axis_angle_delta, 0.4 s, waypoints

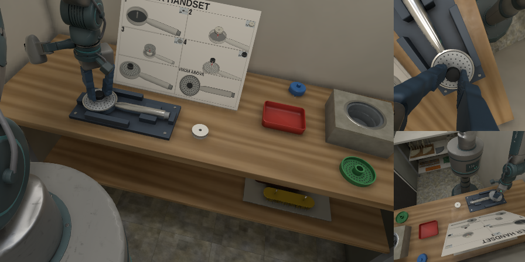R 511 8 59, -3 6 -100, -56 83 6, 27. Base. Camera -133 -234 642, 67 -7 -74, -1 -100 9

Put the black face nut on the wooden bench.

position: -0.6 -1.2 0.0; rotation: -0.01 0.00 1.00 55.3; gripper: 1.8
base: 0.0 0.0 0.0
